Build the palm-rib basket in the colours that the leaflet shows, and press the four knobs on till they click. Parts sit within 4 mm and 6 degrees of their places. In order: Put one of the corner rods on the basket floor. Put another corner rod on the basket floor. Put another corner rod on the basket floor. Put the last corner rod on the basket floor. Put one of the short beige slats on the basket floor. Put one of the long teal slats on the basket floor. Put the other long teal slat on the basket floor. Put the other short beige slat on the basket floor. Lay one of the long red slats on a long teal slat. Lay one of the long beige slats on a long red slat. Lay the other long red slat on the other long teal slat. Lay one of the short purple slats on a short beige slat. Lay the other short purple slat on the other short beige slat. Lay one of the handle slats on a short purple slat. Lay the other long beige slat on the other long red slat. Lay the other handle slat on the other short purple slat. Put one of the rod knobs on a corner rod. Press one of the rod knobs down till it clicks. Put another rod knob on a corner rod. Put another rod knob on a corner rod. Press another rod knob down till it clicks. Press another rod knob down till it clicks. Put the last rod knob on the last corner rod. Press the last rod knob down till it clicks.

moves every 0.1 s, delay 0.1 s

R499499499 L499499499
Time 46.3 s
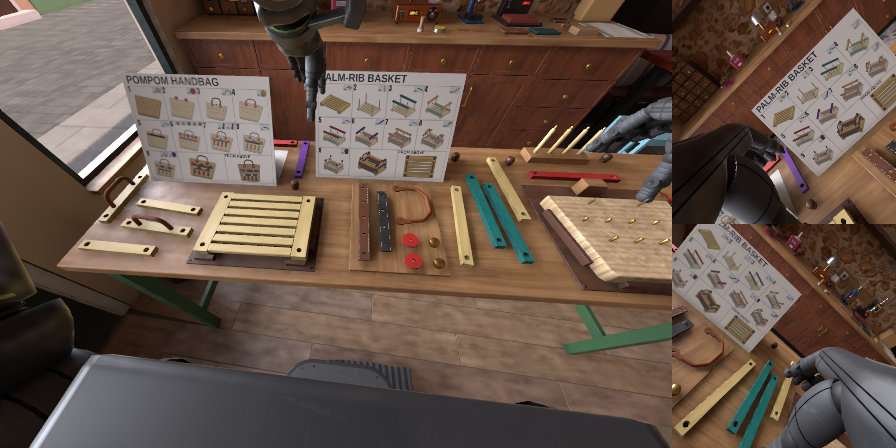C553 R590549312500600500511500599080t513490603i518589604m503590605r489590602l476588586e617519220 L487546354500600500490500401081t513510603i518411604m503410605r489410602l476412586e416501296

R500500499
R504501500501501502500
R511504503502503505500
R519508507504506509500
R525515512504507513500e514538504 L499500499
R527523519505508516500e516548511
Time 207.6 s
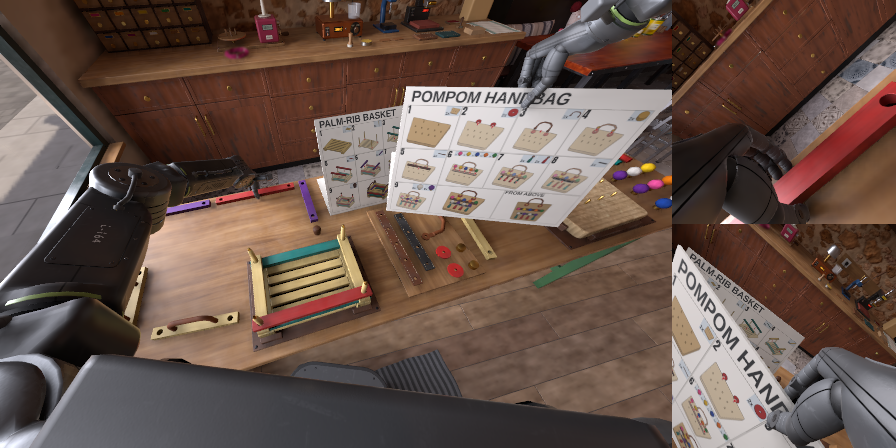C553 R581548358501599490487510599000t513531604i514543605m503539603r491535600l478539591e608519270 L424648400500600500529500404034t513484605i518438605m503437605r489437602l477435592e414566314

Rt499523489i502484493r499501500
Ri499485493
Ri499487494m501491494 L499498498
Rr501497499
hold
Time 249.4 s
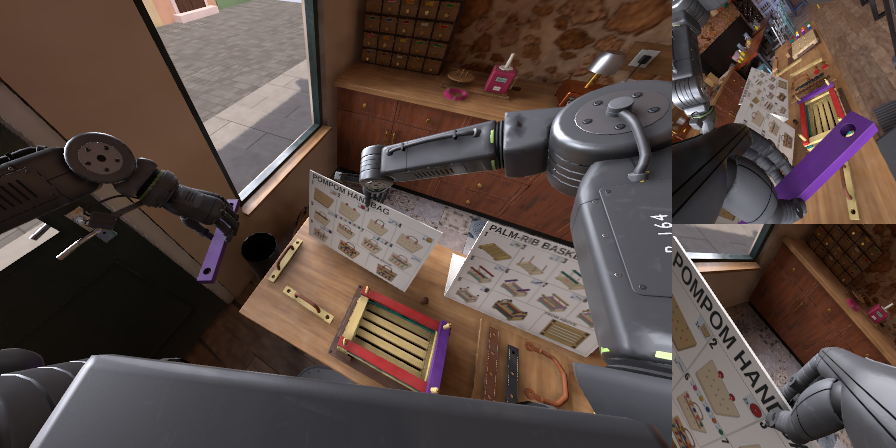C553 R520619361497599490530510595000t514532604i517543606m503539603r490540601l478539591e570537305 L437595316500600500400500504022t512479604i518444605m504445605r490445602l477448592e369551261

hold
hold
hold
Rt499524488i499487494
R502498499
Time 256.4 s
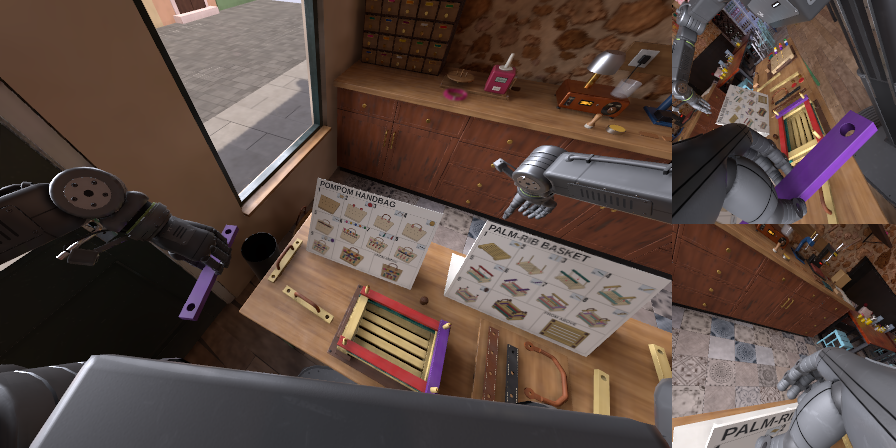C553 R623616346499600498597502525046t512509604i518569606m503568605r490569602l477571592e615543271 L435601302500600500402500518022t513479604i518444605m503445605r490445602l477448592e367554251

R580500468501526497500e510507482
R576502470501523498500e507507488
R564507474501518498500e504508495
R547513481501514498500
R528514488
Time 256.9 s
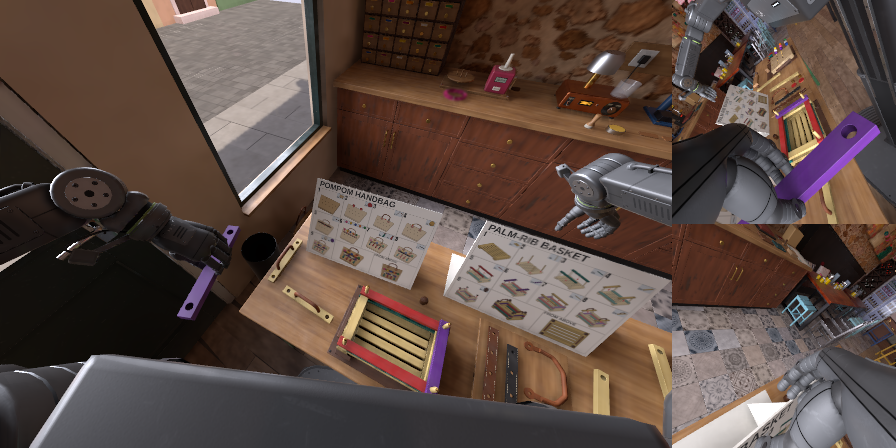C553 R651618335500600500600500494046t512509604i518569606m503568605r490569602l477571592e618546266 L435601302500600500402500518022t511479605i518445605m503445605r489445602l477448592e367554251

R514510494 Lt501489497
R505505497500502499500
R501501498
hold
hold
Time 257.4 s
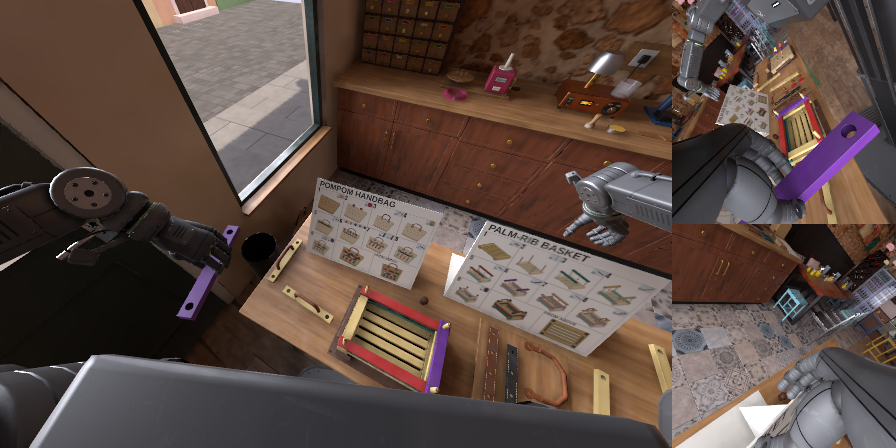C553 R655621334501600500600499490046t512509604i518569606m503568605r490569602l477571592e618548267 L435601302500600500402500518022t512479605i518445605m503445605r489445602l477448592e367554251

hold
hold
R498499499 L499500499
hold
hold
Lt502489497r501502499
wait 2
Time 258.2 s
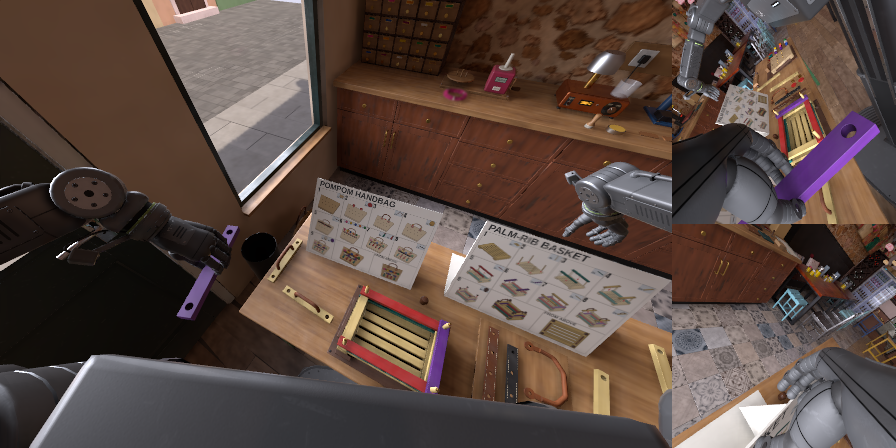C553 R655621334501600500600499490046t512509604i518569606m503568605r490569602l477571592e618548267 L435601302500600500402500518022t512479604i518445605m503445605r489445602l477448592e367554251

R500500499 B500497496
Li499507498r500501500 B498488486
B496474471
L505498497 B494462457
B492452446
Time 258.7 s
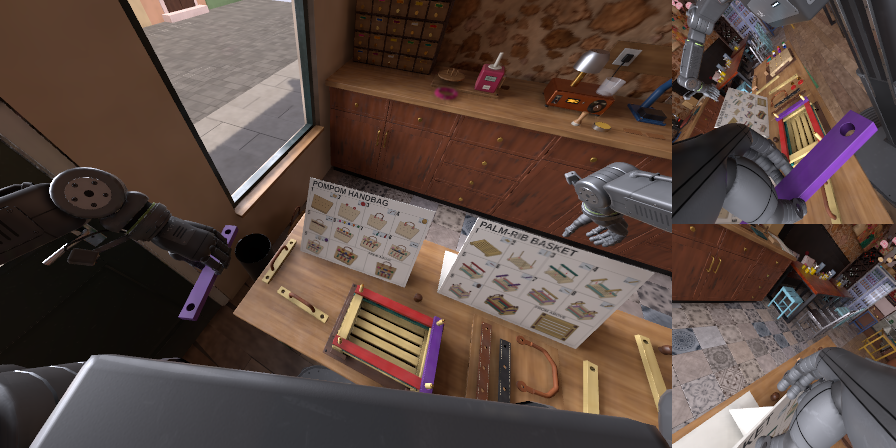C553 R656620333502600499600498490046t512509604i518569606m503568605r490569602l477571592e621548266 L436601302501600500402501518022t513479604i517444605m503445605r490445602l477448592e370554250

B490446439
B490443436
B490445437
B491450443
B493459452
